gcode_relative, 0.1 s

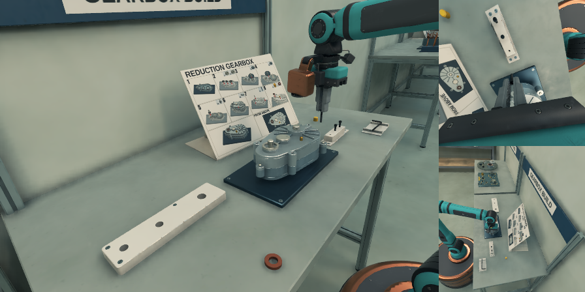R 457 -135 131, 0 0 -100, -97 23 0, 8. Camera 181 633 382, 62 -66 -42, -75 -65 -8

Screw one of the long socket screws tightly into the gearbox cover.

G91 G1 X3.2 Y9.0 Z4.1 A0.1 B-0.1 C3.7 S0.0
